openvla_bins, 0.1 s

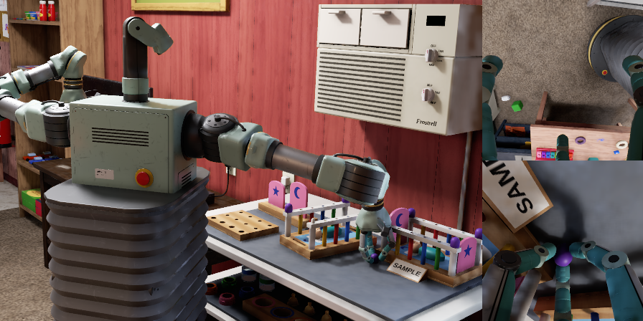R 373 265 1717, 11 94 33, -93 -2 37, 19, tips 0 -18 147, 16 9 148, -15 9 148. L -540 -86 2000, -2 97 22, 97 8 -25, 142, tips 0 82 147, 71 -41 147, -71 -41 147. Base. Camera 669, 2 -97 -23

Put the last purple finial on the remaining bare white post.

128 128 128 128 128 128 6 128 132 126 122 125 125 134 125 125 128 128 128 128 128 128 255 128 128 128 128 128 128 128 128 128 128 128 128
